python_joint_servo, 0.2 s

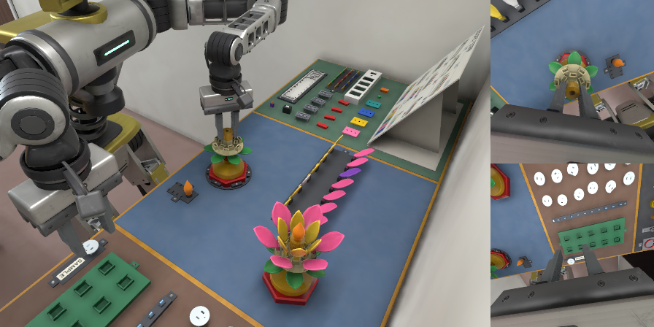R joints 111 84 -89 129 -75 105 59, 300 -330 237, 0 0 -100, -21 -98 0, 38. L joints 90 35 -90 128 -91 90 -137, 309 88 135, 0 0 -100, -77 -64 0, 24. Torso joints 396. Base. Camera 607 -522 633, -28 69 -66, 92 39 1
right.servo_j([1.934, 1.474, -1.559, 2.247, -1.302, 1.837, 1.022])
right.gripper.move(0.038)
left.servo_j([1.562, 0.613, -1.577, 2.240, -1.584, 1.566, -2.391])
left.gripper.move(0.024)
torso.move(0.396)
base.move(0.000, 0.000, 0.000)

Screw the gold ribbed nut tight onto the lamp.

left.servo_j([1.560, 0.614, -1.574, 2.233, -1.577, 1.566, -2.443])
left.gripper.move(0.016)
